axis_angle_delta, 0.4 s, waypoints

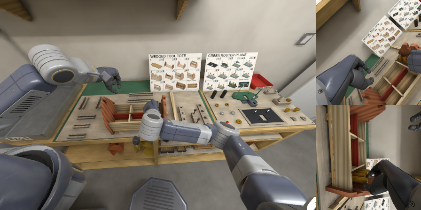R 447 67 171, 52 -42 -75, 67 75 5, 6, tips 15 32 124, 16 60 125, 7 45 63, -10 43 56, -22 42 50. L 448 250 312, 17 -2 -98, -98 13 -17, 5, tips 15 -32 124, 16 -62 126, 6 -43 74, -10 -41 66, -21 -39 60. Base. Head 9 49. Camera 111 14 622, 65 10 -75, 15 -99 0

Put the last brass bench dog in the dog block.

right position: 0.2 0.0 -2.2; rotation: 0.12 0.99 -0.04 1.5; gripper: 0.0; thumb: 0.0 1.5 -0.5; index: 0.2 -1.3 -0.4; ring: 0.0 0.0 0.0; little: 0.1 -0.1 0.1
left position: 0.0 0.0 0.0; gripper: 0.6; thumb: -0.1 0.0 0.0; index: 0.0 0.1 0.0; middle: 0.0 0.0 0.0; ring: 0.0 0.0 -0.1; little: 0.0 0.0 0.0
base: 0.0 0.0 0.0
